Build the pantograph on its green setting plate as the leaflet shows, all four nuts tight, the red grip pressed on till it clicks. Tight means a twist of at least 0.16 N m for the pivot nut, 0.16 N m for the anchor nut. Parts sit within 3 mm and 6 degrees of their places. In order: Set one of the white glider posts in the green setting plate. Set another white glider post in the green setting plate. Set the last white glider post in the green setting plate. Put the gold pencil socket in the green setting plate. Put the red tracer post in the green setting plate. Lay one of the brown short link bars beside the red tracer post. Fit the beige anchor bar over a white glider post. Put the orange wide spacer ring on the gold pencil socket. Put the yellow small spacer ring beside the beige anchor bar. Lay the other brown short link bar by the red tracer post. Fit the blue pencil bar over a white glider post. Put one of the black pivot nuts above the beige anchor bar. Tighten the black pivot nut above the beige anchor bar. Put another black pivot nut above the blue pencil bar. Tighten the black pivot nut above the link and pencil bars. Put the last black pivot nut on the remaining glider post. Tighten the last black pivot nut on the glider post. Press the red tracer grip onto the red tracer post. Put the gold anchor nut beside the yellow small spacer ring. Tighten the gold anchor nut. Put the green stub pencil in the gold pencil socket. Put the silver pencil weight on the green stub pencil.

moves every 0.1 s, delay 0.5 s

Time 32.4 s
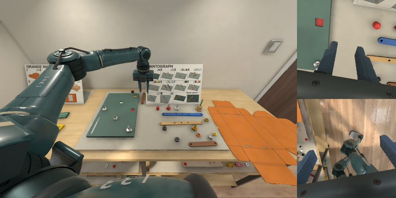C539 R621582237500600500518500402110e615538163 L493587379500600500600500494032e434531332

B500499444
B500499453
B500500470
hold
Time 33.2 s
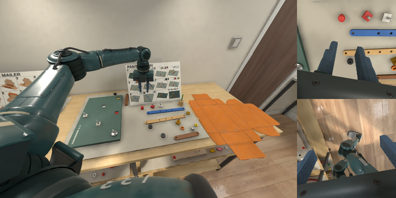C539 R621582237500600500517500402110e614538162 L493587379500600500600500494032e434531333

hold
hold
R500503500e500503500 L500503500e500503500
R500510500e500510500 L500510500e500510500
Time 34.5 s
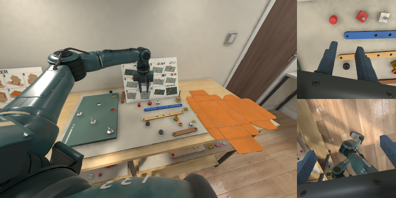C539 R620584237500600500517500402110e615539162 L493588379500600500600500494032e434533332

R500512500e501520501 L500513500e500516500
R500505500
hold
hold
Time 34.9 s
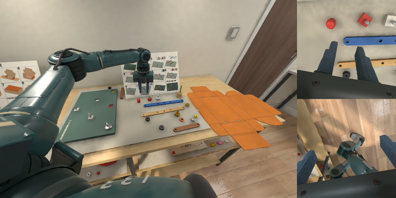C539 R620584237500600500517500402110e615539162 L493588379500600500600500494032e434533332

hold
hold
L508502504502499500500
L518504509505497500500
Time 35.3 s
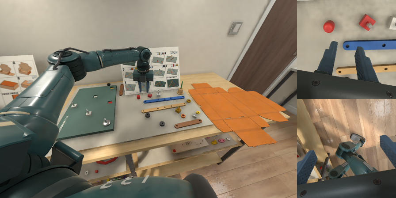C539 R621583237500600500518500402110e615539163 L493587379500600500600500494032e434531332

L529506514506496500500
L535506517506496500500
L537507517506496500500
L535506517507496500500
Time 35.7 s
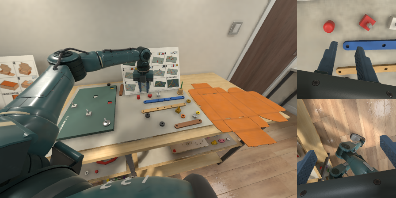C539 R621583237500600500518500402110e615539163 L494587380500600501600500494032e435531333

L529505515507497500500
L523504512506497500500
L513502507
hold
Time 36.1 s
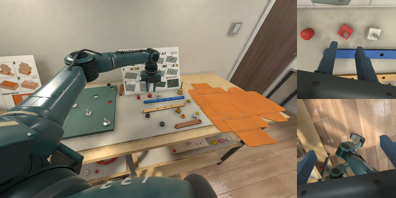C539 R621583237500600500517500402110e615539163 L507590386500600509600500500032e448533334

hold
hold
L499510500501499500500
L499519500
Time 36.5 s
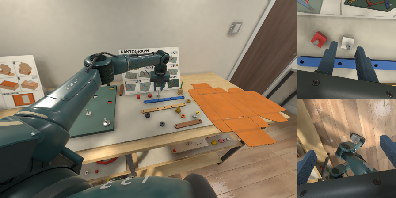C539 R620583237500600500517500402110e615539163 L517591391499599517600500504032e460535334

L499523500501499500500e498507500
L500518500
L500513500
L500509500500500499500
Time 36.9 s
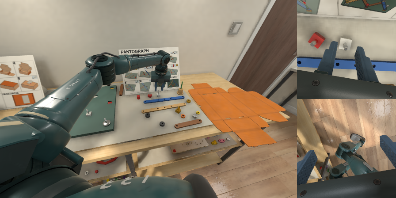C539 R621583237500600500517500402110e615539163 L517592391499598517600500505032e459535334

L500505500
hold
hold
L500500500500500500481
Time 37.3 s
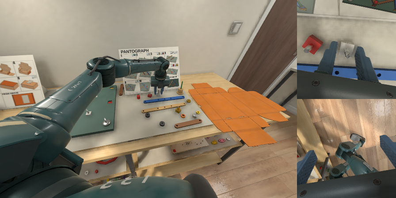C539 R621583237500600500517500402110e615539163 L517600391499598518600500506032e459538334

hold
hold
hold
hold
hold
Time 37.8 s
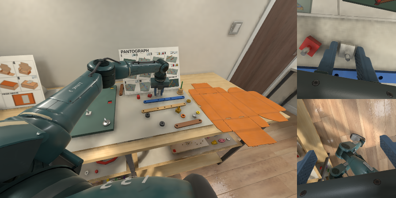C539 R621583237500600500517500402110e615539163 L517601391500598518600499506031e459538334

L500494500500499500500
L500484501
L495472500500499500500
L485464499500499500500
L472464499500498500500
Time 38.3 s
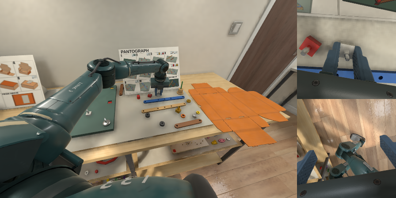C539 R621583237500600500517500402110e615539163 L517601391500598518600499506023e459538334

L459474498e460482498
L450486497499498500500
L446494496499498500500
L446498497500498501500
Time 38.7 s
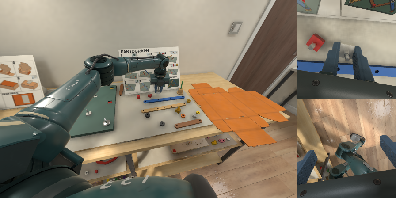C539 R620583237500600500517500402110e615539163 L514591391499598519600499507023e455534334

L446500497500498501500
L446500497
L446500497499498500500e459501484
L446500497500498500500e461500482
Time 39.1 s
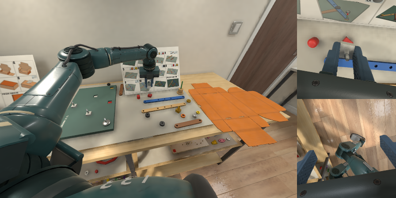C539 R621582237500600500517500402110e615539163 L495583390499598519599499510023e437529333

L446500497500498500500
L445500497500498500500
L446499497500498500500
L446499497500498500500
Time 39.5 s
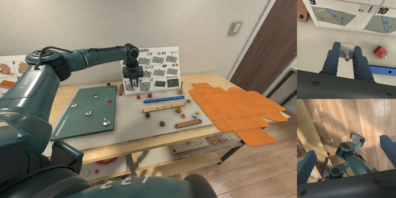C539 R621582237500600500517500402110e615539163 L472583389498598519599499513023e418530327

L446500497499498501500
L446501497499498501500
L446502497500498500500
L448506497500498500500
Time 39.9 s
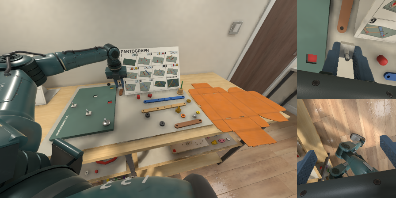C539 R621582237500600500517500402110e615539163 L449583387498598519599499515023e403532318

L453514497500498500500
L464521498500498501500
L479525499
L491521500500499500500
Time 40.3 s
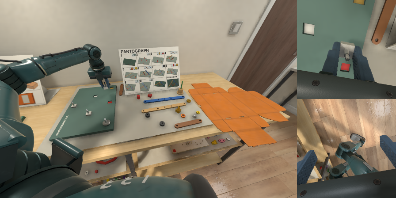C539 R621582237500600500517500402110e615539163 L426583386498598518598499518023e393535309

L497511500500499500500
hold
hold
hold
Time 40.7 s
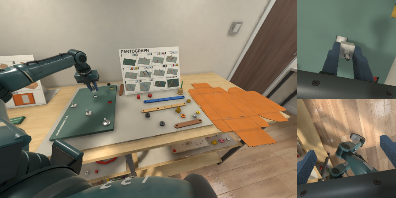C539 R621582237500600500517500402110e615539163 L411591385497598518598500521023e388538304

L501504499
L501508499
L500509499
L500507500
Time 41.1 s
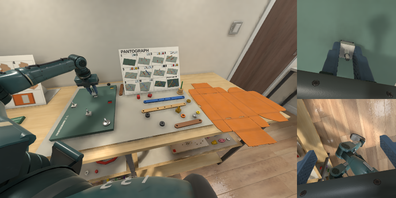C539 R621582237500600500517500402110e615539163 L410594385496598518598500521023e388539304

L500506500
L500505500
L500503500
hold
hold
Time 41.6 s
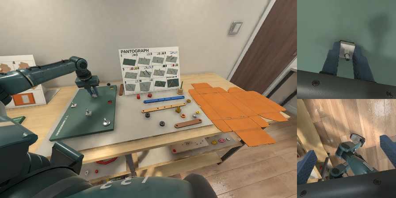C539 R621582237500600500517500402110e615539163 L410597384496598518598500521023e388539304

L500500500500500500514
L500500500500500500509
hold
hold
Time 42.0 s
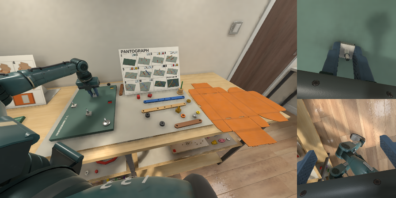C539 R621582237500600500517500402110e615539163 L410599385496598518598500521023e388540304

L500498500
L500489500e500495499
L501477500e501493500
L505463499500499500500e500493499
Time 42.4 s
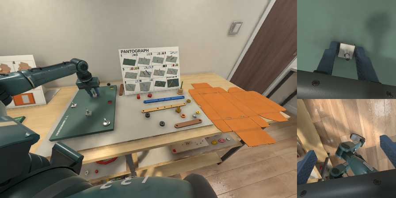C539 R621582237500600500517500402110e615539163 L410599385496598518598500521032e388540304

L512457497500497500500e502492501
L527463494500496500500
L541476491500495500500
L550489489500495500500
L552496487500495500500
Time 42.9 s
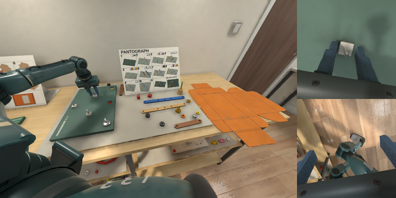C539 R621583237500600500517500402110e615539163 L411592384496598518598500522032e388538304

L553500487499495500500
L553500487499495500500
L554501487500495500500e522488519
L553500487500495499500
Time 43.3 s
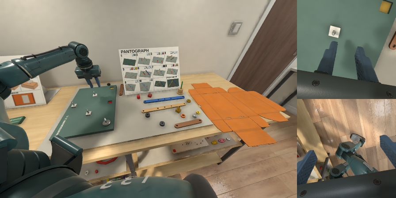C539 R621582237500600500517500402110e615539163 L423579382496598518596499528032e390534307

L553500488500495499500
L553501487499495499500
L553501487500495500500
L553500487500495500500
